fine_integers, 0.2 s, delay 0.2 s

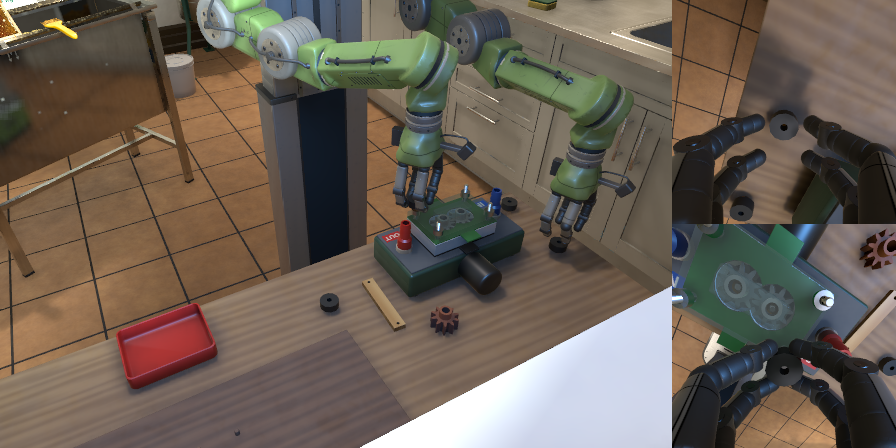R 453 -53 995, 0 0 -100, 56 -83 0, 9, tips 19 -13 146, 18 12 145, -18 13 146, -18 -12 146. L 575 203 916, 0 0 -100, 33 -94 0, 34, tips 18 25 147, 18 -25 146, -18 -25 147, -18 25 147. Base. Camera 1087 -517 1548, -71 34 -61, 45 89 -3
45293,-5296,99486,30046,9147,-21,903,1865,-1254,14573,1842,1249,14522,-1842,1336,14586,-1842,-1194,14554,57480,20267,91560,30957,5316,-3,3360,1824,2455,14655,1842,-2504,14648,-1842,-2459,14664,-1842,2489,14675,0,0,0

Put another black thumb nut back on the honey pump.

45285,-5305,99611,30723,6270,22,0,1852,-648,14342,1842,427,14208,-1842,366,14192,-1842,-375,14187,57465,20260,90791,30949,5314,-1,3347,1825,2478,14661,1842,-2456,14700,-1842,-2489,14672,-1842,2462,14687,-4,9,6
